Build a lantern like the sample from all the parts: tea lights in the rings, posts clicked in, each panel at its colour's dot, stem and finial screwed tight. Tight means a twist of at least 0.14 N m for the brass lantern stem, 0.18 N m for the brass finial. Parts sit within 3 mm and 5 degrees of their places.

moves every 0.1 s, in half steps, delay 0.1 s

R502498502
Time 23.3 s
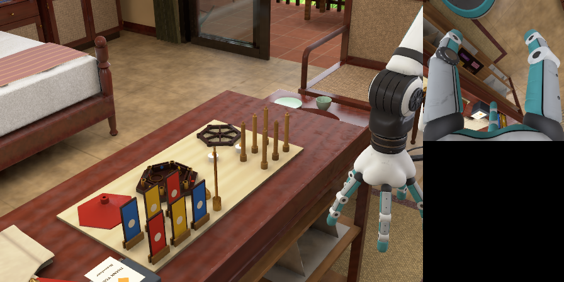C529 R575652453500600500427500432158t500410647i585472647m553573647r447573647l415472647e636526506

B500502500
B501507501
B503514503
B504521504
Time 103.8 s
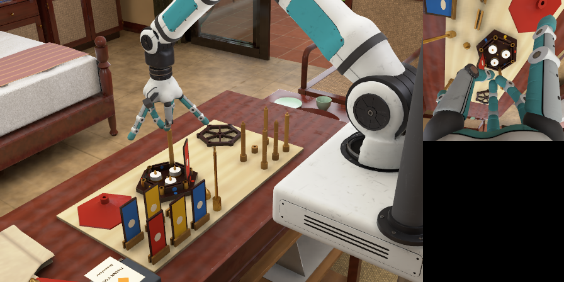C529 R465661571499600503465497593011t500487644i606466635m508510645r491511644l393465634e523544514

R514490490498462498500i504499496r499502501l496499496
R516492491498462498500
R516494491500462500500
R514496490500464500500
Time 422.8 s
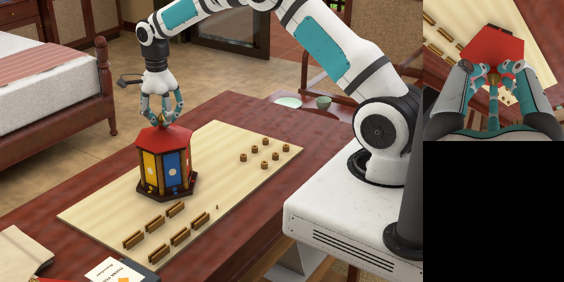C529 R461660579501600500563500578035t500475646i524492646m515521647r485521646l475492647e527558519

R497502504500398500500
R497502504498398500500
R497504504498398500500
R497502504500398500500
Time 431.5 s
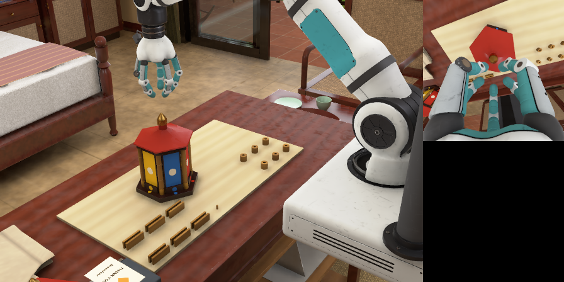C529 R461637579500600500594500467040t500472646i527491646m517522646r484523647l473492646e531551516

hold
hold
hold
hold
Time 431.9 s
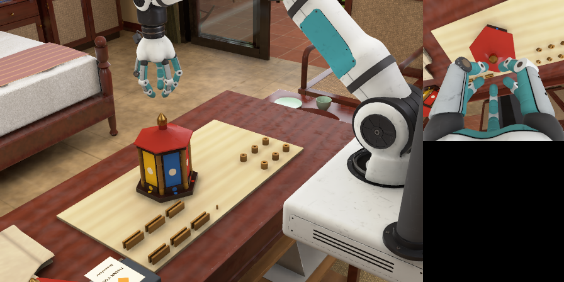C529 R461637579500600500594500467040t500472646i527491646m517522646r484523647l473492646e531552516

hold
hold
hold
hold
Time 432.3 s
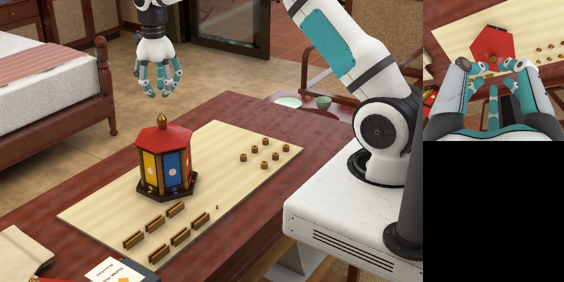C529 R461637579500600500594500467040t500472646i527491646m517522646r484523647l473492646e531552516

done
